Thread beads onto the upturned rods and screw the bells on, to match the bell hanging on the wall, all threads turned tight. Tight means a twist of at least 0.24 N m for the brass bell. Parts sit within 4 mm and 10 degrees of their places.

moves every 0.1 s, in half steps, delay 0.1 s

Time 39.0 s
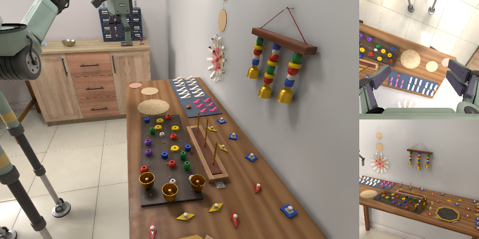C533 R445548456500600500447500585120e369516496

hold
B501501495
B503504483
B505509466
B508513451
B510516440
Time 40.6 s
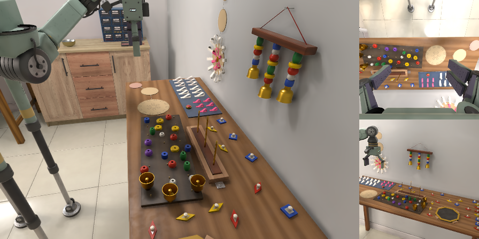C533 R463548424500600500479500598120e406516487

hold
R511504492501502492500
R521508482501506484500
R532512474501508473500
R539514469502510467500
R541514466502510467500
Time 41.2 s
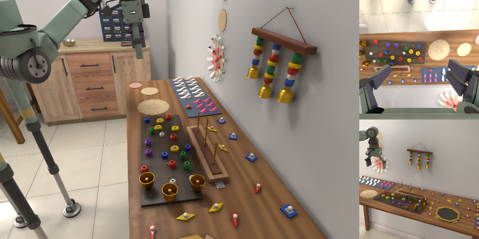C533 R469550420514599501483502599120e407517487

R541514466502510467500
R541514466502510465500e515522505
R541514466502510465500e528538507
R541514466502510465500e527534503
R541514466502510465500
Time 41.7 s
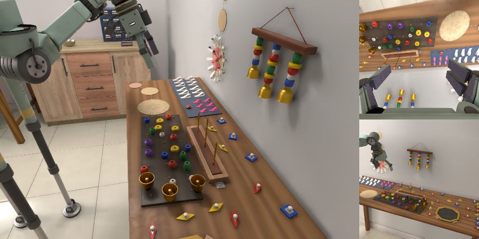C533 R480554411543590500493503600120e413523488

R540514464502510465500
R540514464502510465500
R541514466502510465500
R539512469502510467500
R530510474501508473500
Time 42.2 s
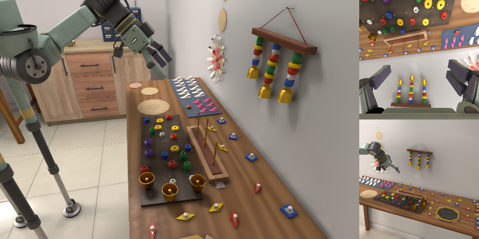C533 R490558402569572497503501600120e417526487

R521508482500506480500
R510504490500504490500
hold
hold
hold
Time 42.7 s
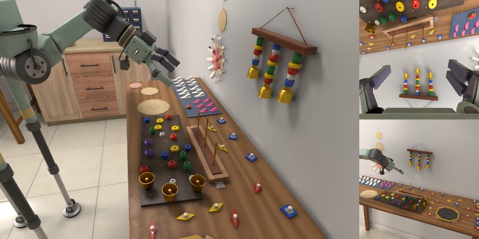C533 R494559398577564495507500600120e418527487

R504512487499496508460
R507526472499494518460
R511540459497492527460
R514546453498490533460
R515550447498488537460
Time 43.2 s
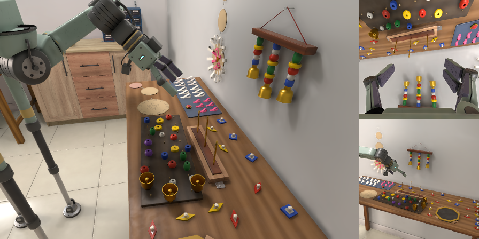C533 R497568389562579498500502600095e429524478

R513550447498488537460
R513550447496490535460
R513548449496490535460
R513550447496490535460e562528436
R513550449498490535464e560536435
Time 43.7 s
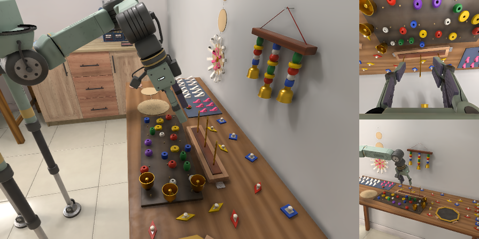C533 R501581375532595501489503599050e447527461

R513550447498488535500
R513548447498488533500
R513548449496490533500
R512550455496490533500
R509550470498492521500
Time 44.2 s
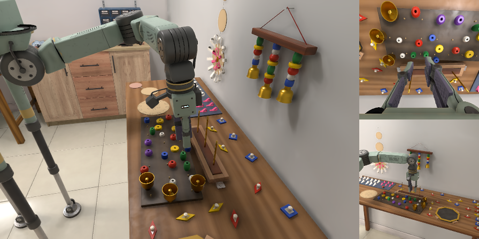C533 R504594362501600500478500598027e460537443

R503544483499498508500
R501526494
hold
hold
R500500500
R500504500
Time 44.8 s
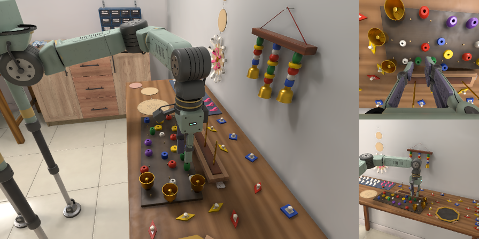C533 R504599361500600500478500598027e461541440

R504516499
R506530497
R504538497
R500538498
R500528500
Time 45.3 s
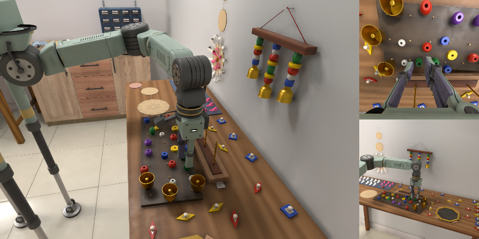C533 R505607360500600500478500598027e462544440

R500518500
R500508500
hold
hold
R500500500500498500489
hold
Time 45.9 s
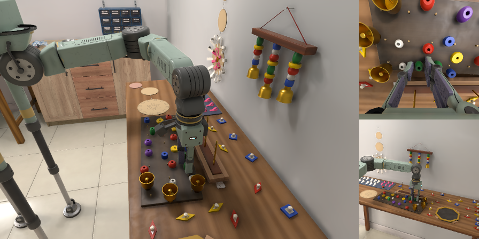C533 R505609360500600500478500598027e462546440

hold
hold
hold
hold
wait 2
R500476500
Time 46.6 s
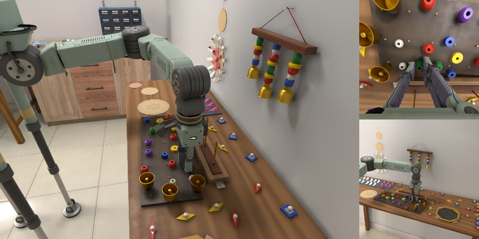C533 R505609360500600500477500597018e462546440

R502452500
R510426500
R518416501
R527410501
R535416504
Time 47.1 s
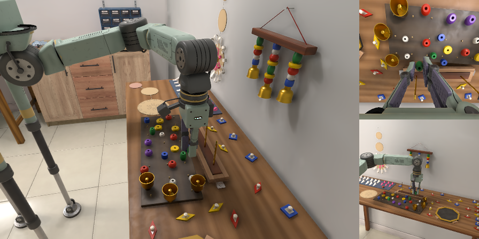C533 R509588361500600500477500597018e462537437

R554434505
R568456504
R564480505
R549496504
R527504503
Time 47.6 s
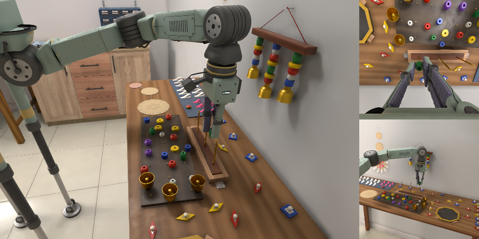C533 R523580362499600500477500597018e463534427

hold
hold
R500500500
R500502500
R500512500
R500522502
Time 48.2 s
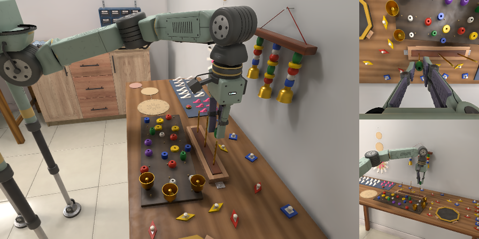C533 R524581362500600500477500597018e463534427

R500524500
R500526500
R500544500
R500566500
R500580500
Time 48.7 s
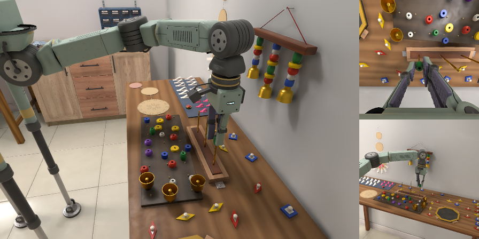C533 R524592362500600500477500597018e464539429

R500582500
R500560500
R500536500500500500518
R500514500
hold
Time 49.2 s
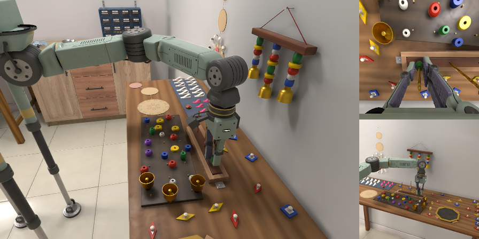C533 R524605362500600500477500597018e465546430

hold
R500500500
hold
hold
hold
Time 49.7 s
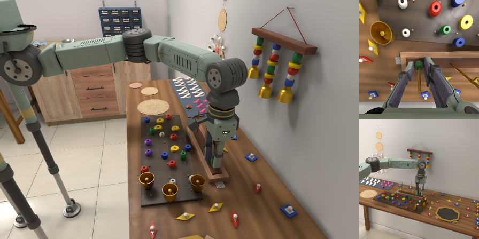C533 R524606362500600500477500597036e465546430

hold
hold
R477494494
R452488490
R438476497500498500500
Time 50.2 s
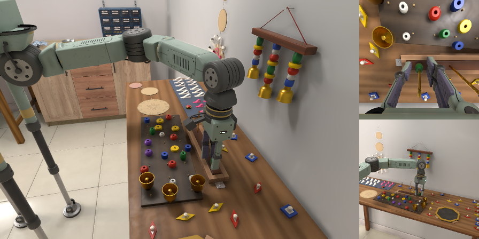C533 R519604361500600500477500597036e464545433

R434472507500492500500
R439480533500480500500
R448492560500470502500
R454498573498466502500
R454500575498464502500
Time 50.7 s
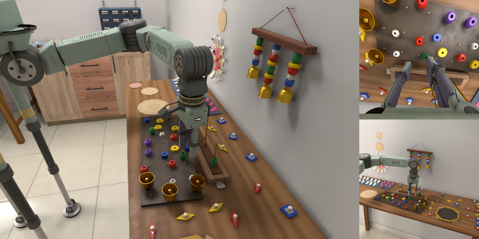C533 R504600371501600500459501591036e458541449

R451500578500464502500
R452500575500466502500
R454500573500466502500
R454500575500464502500
R454500575500464502500
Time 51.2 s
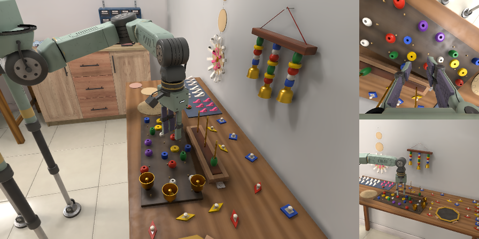C533 R492600391501600499432501573036e445538469

R454500573500466502500
R452500575502466502500
R457502568502468500500
R470512548500476500500
R482520527500486502500
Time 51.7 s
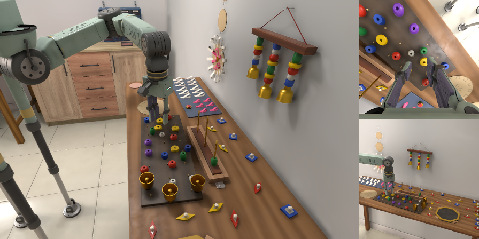C533 R480601409501600500414501551036e429537483

R492516512
hold
hold
hold
R502522502
R502540502
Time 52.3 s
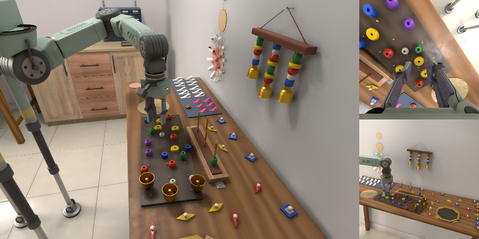C533 R479605410500600500413500549036e428538484

R500538500
R500524500
R500512500
hold
hold
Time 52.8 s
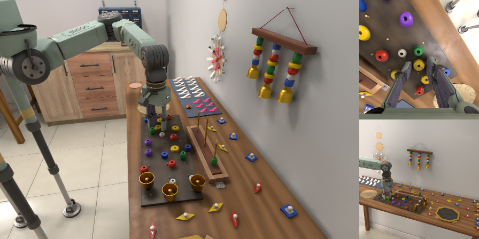C533 R480611410500600500413500549036e429541485

R500500500500500500489
hold
hold
hold
hold
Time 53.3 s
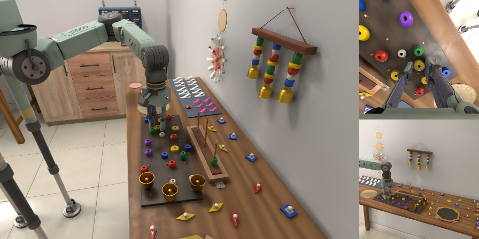C533 R480611410500600500413500549027e429541484

hold
R502474500
R505450495500502500500
R519432480500510500500
R532430464500518500500
R546434449500526500500
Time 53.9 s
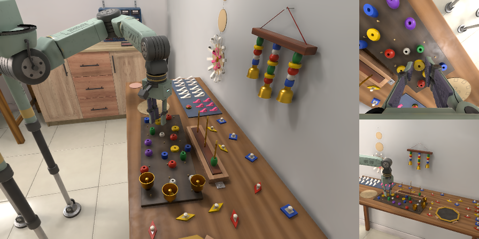C533 R482600408500600500415500553027e432535481

R553440442500530500500
R556446437500530500500
R558446435500530500500
R558444437500530498500
R556446439500530498500
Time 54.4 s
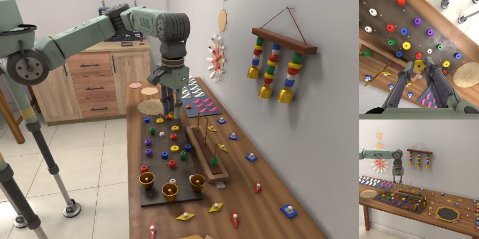C533 R496584392499600500432499574027e446531464

R560452435500532498500
R561462432500534500500
R562480434500534498500
R563496432500534498500
R560516437500532498500
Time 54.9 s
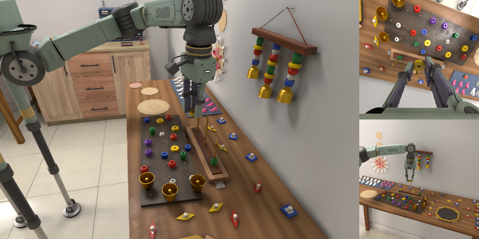C533 R512575375499600500457500590027e458530442

R558530439500530498500
R545536454500524498500
R531532468500516498500
R514518485
R505508495500502498500
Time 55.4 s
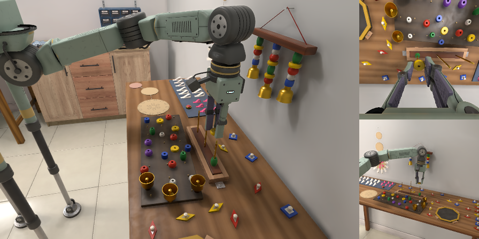C533 R524581362499600500478500597027e463535427

hold
hold
R500512500
R500520500
R500522502
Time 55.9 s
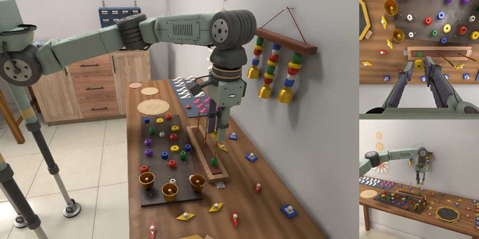C533 R524584362500600500478500598027e464536428

R500520502
R500530500
R500544500
R500556500
R500558500
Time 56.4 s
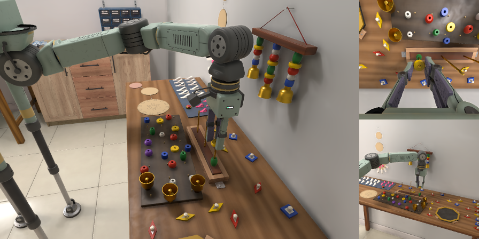C533 R524593362500600500478500598027e464540429

R500548500
R500530500500500500509
R500512500
hold
hold
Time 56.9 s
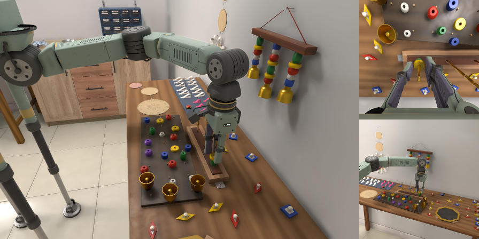C533 R524601362500600500478500598036e465544430

R500500500
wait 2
R473496495
R441492488
R414486483
R405486490500500500496
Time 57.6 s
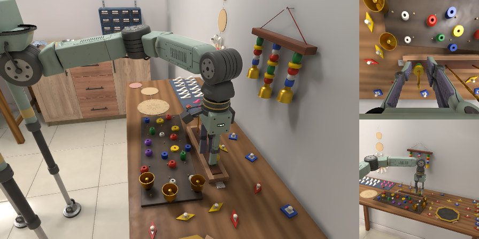C533 R516600360500600500478500598036e463542435

R418494529500502500500
R442502573500504502500
R460506598500506502500
R468508605500506502500
R472510608500506502500
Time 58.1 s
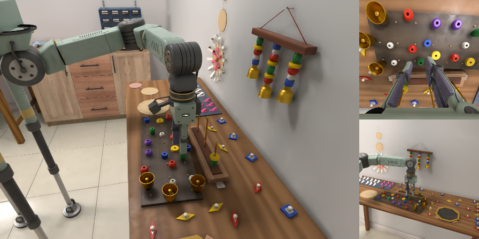C533 R499599375501600500481500598032e454541457

R476512604500506502500
R481518578
R489524551500502502500
R496518523
R499508508
